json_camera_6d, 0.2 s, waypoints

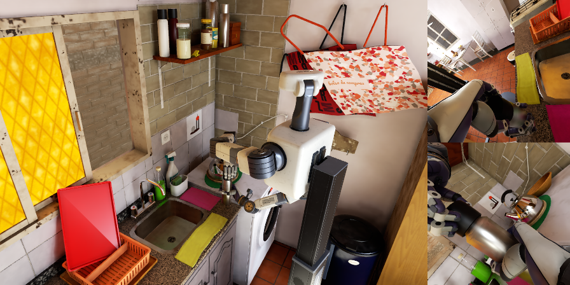R 46 277 1791, -98 -16 10, 17 -52 84, 17, tips 13 22 122, 17 59 122, 4 49 121, -12 55 120, -28 78 110. L 78 189 1731, -1 89 46, 3 -46 89, 45, tips 15 -17 124, 21 -77 126, 4 -78 126, -12 -72 121, -28 -88 110. Base. Camera 1211, 1 -89 -46
{"right": {"position": [0.046, 0.277, 1.791], "rotation": [0.077, -0.839, -0.538, 0.173, -0.520, 0.836], "gripper": 0.017, "thumb": [0.013, 0.022, 0.122], "index": [0.017, 0.059, 0.122], "middle": [0.004, 0.049, 0.121], "ring": [-0.012, 0.055, 0.120], "little": [-0.028, 0.078, 0.110]}, "left": {"position": [0.078, 0.189, 1.731], "rotation": [-1.000, -0.023, 0.017, 0.026, -0.458, 0.888], "gripper": 0.045, "thumb": [0.015, -0.017, 0.124], "index": [0.021, -0.077, 0.126], "middle": [0.004, -0.078, 0.126], "ring": [-0.012, -0.072, 0.121], "little": [-0.028, -0.088, 0.110]}, "base": [0.000, 0.000, 0.000]}

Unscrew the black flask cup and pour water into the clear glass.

{"right": {"position": [0.046, 0.277, 1.790], "rotation": [0.069, -0.840, -0.537, 0.172, -0.521, 0.836], "gripper": 0.002, "thumb": [0.018, 0.058, 0.111], "index": [0.020, 0.038, 0.114], "middle": [0.005, 0.042, 0.118], "ring": [-0.012, 0.053, 0.119], "little": [-0.027, 0.078, 0.110]}, "left": {"position": [0.079, 0.190, 1.730], "rotation": [-0.988, 0.061, -0.144, -0.156, -0.455, 0.877], "gripper": 0.031, "thumb": [0.020, -0.061, 0.107], "index": [0.020, -0.048, 0.118], "middle": [0.005, -0.058, 0.121], "ring": [-0.012, -0.069, 0.121], "little": [-0.027, -0.087, 0.110]}, "base": [0.000, 0.000, 0.000]}
